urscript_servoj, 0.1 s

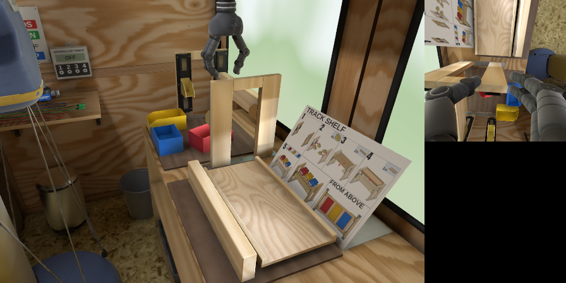R joints 123 42 -127 114 -67 15 -12, 709 -270 408, 2 0 -100, -98 18 -2, 58, tips 0 -41 176, 15 39 177, -15 40 178. Torso joints 868. Base. Camera 172 -1077 661, 45 75 -48, 86 -51 0
servoj([2.1420, 0.7371, -2.2167, 1.9966, -1.1747, 0.2577, -0.2138])
rq_move(159)
set_thumb([0.000, -0.041, 0.176])
set_index([0.015, 0.039, 0.177])
set_middle([-0.015, 0.040, 0.178])
set_torso([0.868])
set_base([0.000, 0.000, 0.0000])

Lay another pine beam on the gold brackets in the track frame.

servoj([2.1324, 0.8131, -2.2621, 2.0505, -1.1660, 0.2025, -0.2454])
rq_move(158)
set_index([0.015, 0.040, 0.178])
